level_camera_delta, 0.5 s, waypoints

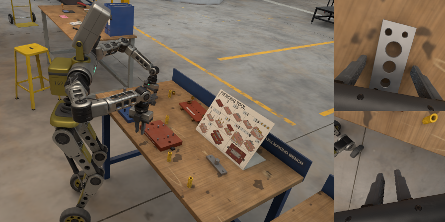R -49 840 1183, 0 100 0, 91 0 -42, 21. L -29 1014 1852, -11 98 -13, -74 0 67, 86. Base. Camera 1032, 5 51 86, 99 -10 0

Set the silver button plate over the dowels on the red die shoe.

R500500500 L499503500500501500460 B500500500
